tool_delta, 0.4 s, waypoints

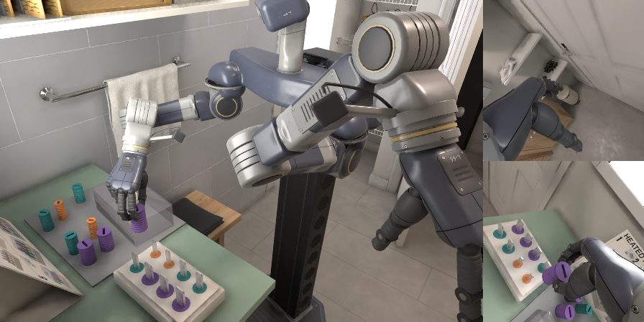R -238 541 657, 0 100 -2, -20 -2 -98, 31, tips 15 24 124, 23 70 125, 6 69 125, -10 43 56, -22 42 51. L 194 282 242, 1 100 0, -43 0 90, 96, tips 15 12 123, 21 -106 124, 4 -106 125, -13 -107 122, -28 -104 102. Base. Camera 736, 1 51 86, 100 -3 0

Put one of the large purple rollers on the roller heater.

R564563505500501467485t502518495i499491498m500492497r500500500l500500500 L500500500 B500500500
